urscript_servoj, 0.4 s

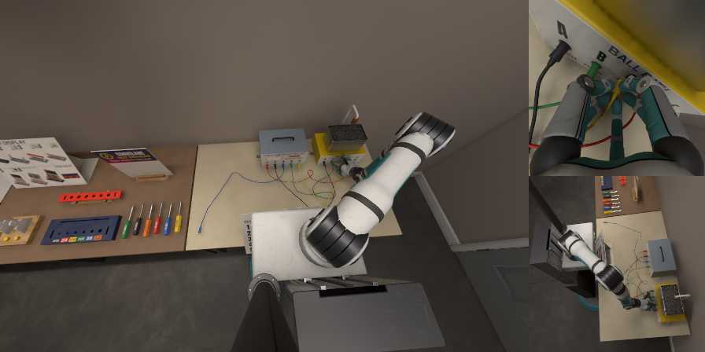R joints 49 70 102 -56 -42 118, 533 -333 852, 73 0 -68, -21 -95 -23, 22, tips 0 -19 146, 18 -6 146, 11 15 146, -11 16 146, -18 -6 146. Torso joints 866. Base. Camera 5 180 1792, 45 -3 -89, -7 -100 0
servoj([0.8571, 1.2162, 1.7841, -0.9723, -0.7377, 2.0533])
rq_move(220)
set_thumb([0.000, -0.019, 0.146])
set_index([0.018, -0.006, 0.146])
set_middle([0.011, 0.015, 0.146])
set_ring([-0.011, 0.016, 0.146])
set_little([-0.018, -0.006, 0.146])
set_torso([0.866])
set_base([0.000, 0.000, 0.0000])

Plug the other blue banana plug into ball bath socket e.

servoj([0.8657, 1.2052, 1.7918, -1.0041, -0.7380, 2.0615])
rq_move(215)
set_thumb([0.000, -0.020, 0.146])
set_index([0.019, -0.006, 0.146])
set_middle([0.012, 0.016, 0.146])
set_ring([-0.012, 0.016, 0.147])
set_little([-0.021, -0.007, 0.147])
set_base([0.000, 0.000, 0.0002])
